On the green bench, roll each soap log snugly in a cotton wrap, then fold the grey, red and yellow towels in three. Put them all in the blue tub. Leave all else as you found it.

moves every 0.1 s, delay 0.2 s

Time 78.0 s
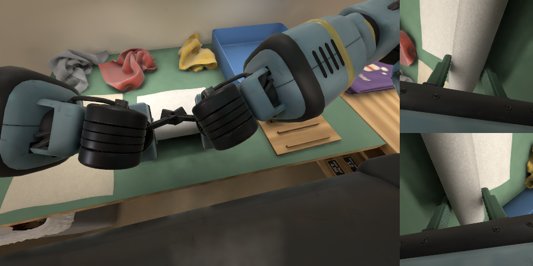C558 R503587311488580558483440578053e576522310 L467585303488580558517560421052e399527273 E488558

R500502497507500501500 L501503496507501501500
R500502497506501502500 L500503497506501501500
R500502497505501502500 L501502497504500501500
R500502498504500501500 L501502497503500501500
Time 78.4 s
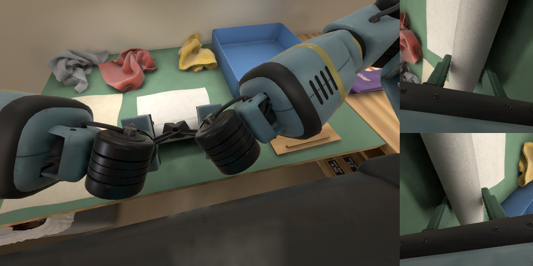C558 R503588309486573567484432571053e573524311 L467586302486573567515568429052e401529274 E488558

R501502498 L501502498503500501500
hold
R500500500501501500500 L500500499
hold
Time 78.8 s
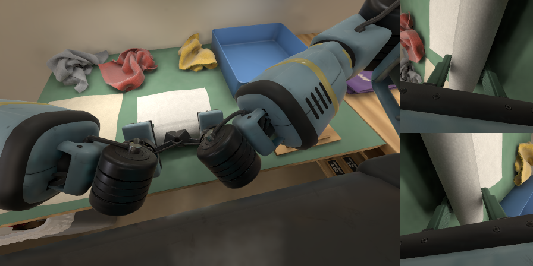C558 R503589308485570570485429568053e571525311 L468588301485570570515572432052e403530275 E488558

hold
R500499500500500501500
hold
hold
